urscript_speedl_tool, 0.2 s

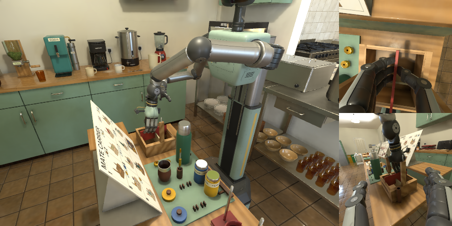R -74 494 1083, -8 3 -100, -100 1 8, 126, tips 0 -75 145, 23 74 147, 0 74 147, -23 74 147. L -123 577 854, -17 97 -18, -46 8 89, 0, tips 0 10 144, 23 -8 146, 0 -8 146, -23 -9 146. Base. Camera 682, 0 48 88, 100 0 0

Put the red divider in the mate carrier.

speedl(in_tool([0.000, 0.000, 0.000, 0.00, 0.00, 0.00]), a=5) # right
rq_move(0) # right
set_thumb([0.000, 0.000, 0.000]) # right
set_index([0.000, 0.000, 0.000]) # right
set_middle([0.000, 0.000, 0.000]) # right
set_ring([0.000, 0.000, 0.000]) # right
speedl(in_tool([0.001, -0.001, 0.005, 0.00, 0.00, 0.00]), a=5) # left
rq_move(255) # left
set_thumb([0.000, 0.000, 0.000]) # left
set_index([0.000, 0.000, 0.000]) # left
set_middle([0.000, 0.000, 0.000]) # left
set_ring([0.000, 0.000, 0.000]) # left
set_base([0.000, 0.000, 0.00])
